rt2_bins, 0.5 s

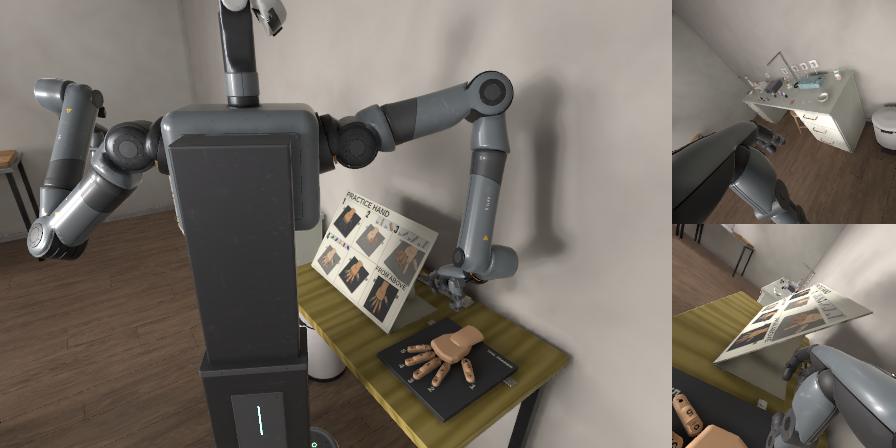R 58 -478 125, 10 3 -99, 95 29 10, 27, tips 17 16 109, 27 76 110, 6 44 75, -13 40 66. L 374 450 441, 0 0 -100, -100 0 0, 96, tips 17 13 122, 29 -106 123, 6 -107 125, -18 -107 121. Base. Camera -716 -105 716, 91 -9 -42, -10 -99 0

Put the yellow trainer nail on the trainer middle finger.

0 206 89 148 122 132 132 212 128 131 128 127 123 128 128 128 128 128 128 128 128 128 128 128 128 128 0 128 128 128 128 128 128 128 128 128 128 128 128 128 128 128
